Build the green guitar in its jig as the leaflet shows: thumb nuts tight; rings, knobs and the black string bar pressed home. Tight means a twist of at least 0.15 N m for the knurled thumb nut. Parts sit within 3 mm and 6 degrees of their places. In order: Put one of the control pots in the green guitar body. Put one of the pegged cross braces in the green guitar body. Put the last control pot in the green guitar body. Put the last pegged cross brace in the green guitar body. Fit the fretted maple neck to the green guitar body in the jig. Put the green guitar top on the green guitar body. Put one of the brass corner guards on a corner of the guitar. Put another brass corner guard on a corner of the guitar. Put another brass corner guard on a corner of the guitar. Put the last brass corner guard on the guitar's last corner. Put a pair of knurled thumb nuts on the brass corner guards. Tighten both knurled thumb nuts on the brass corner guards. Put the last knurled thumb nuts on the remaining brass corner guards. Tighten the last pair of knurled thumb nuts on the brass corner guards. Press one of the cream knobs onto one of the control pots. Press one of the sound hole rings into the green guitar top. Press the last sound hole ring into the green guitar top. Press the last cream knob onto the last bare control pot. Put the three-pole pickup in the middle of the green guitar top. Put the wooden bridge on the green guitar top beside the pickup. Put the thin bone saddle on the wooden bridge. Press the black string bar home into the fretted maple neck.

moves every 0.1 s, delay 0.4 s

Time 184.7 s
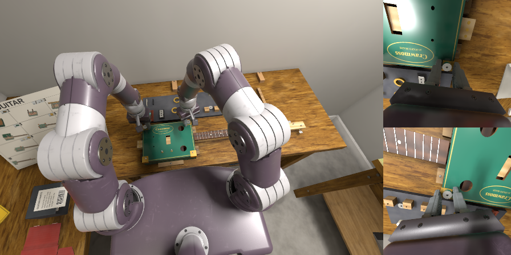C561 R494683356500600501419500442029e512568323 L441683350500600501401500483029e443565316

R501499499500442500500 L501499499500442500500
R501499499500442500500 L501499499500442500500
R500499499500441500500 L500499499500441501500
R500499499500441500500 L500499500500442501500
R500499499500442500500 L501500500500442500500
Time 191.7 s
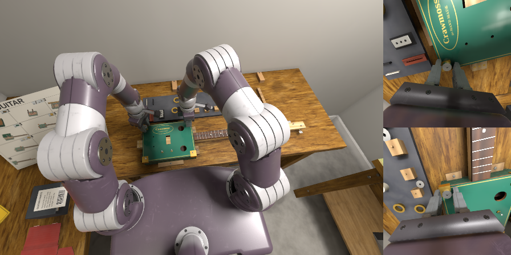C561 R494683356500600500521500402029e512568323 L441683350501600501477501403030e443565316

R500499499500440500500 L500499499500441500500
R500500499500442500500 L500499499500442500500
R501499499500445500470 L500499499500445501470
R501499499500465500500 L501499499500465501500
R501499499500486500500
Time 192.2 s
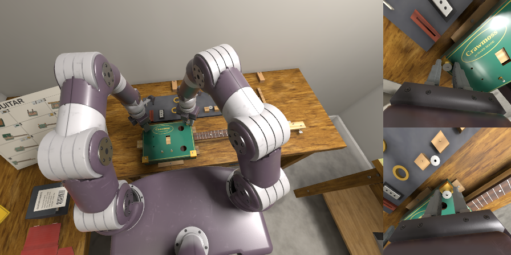C561 R494683356501600500596500471029e512568323 L441683350500600500574500433030e443565316

R501499499 L500499499500498500500
hold
hold
R501499499500525500500 L500499499500525500500
R501499499500550500500 L500500499501550500500
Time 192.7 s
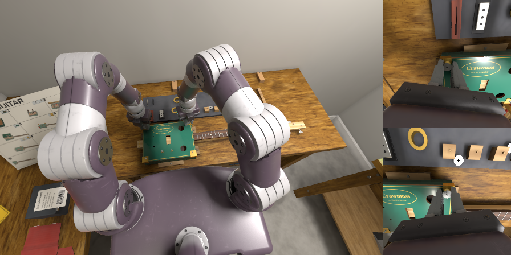C561 R494683356501600501594499533021e512568323 L441683350500600500599500490021e443565316

R501499499500562500500 L500500499501562500500
R501499499501562500500 L500499499500562500500
R501499499501563500500 L500499499500563500500
R501499499501563500500 L501500499500563500500
R501499499500562501500 L501500499500562500500
R501499499501562501500 L501500499500563500500
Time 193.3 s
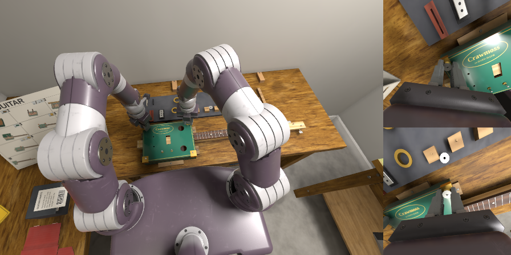C561 R494683356501600500598499479021e512568323 L441683350500600501579500439021e443565316

R501499499501562500500 L501500499500562499500
R501499499500563500500 L501500498500562499500
R501499499500563500500 L501500498500562500500
R501499499500562500500 L500499498500563500500
R501499498501562500500 L500499498500562500500
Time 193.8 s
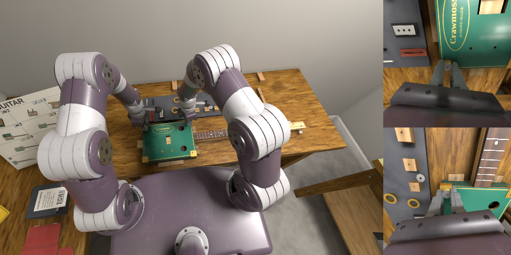C561 R494683356500600500523500403021e512568323 L441683350500600501479501402020e443565316

R501499498501562500500 L500500498500562500500
R501499499501562500500 L500500498500562500500
R501499498500562500500 L500500498500563500500
R501499498500561500500 L500500498500562500500
R501499498500562500500 L500500498500562500500
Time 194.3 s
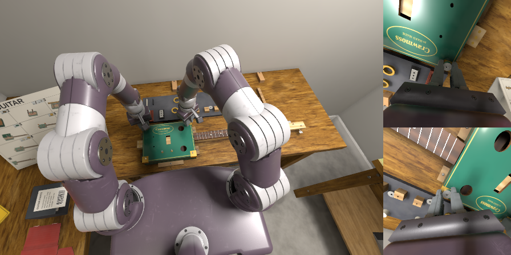C562 R493683356500600500422500437021e512568322 L441683350501600500403501476020e443566316

R501499498501562500500 L499500498500561499500
R500499498501562500500 L499500499500561499500
R500499499501563500500 L499500499500563500500
R500499499500562500500 L499499499501563500500
R500499499501562500500 L499500499501563500500
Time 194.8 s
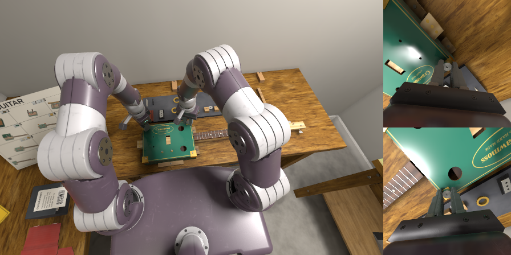C561 R494683356500600500409500542021e512568322 L441683350500600500436500577020e443566316

R500499499501563500500 L499500499501562500500
R500499499501562500500 L499499499501562500500
R500499499501558500500 L500499500501558500500
R500499499501540500500 L500499500500541500500
R500499499500493500500 L500499499500494500500
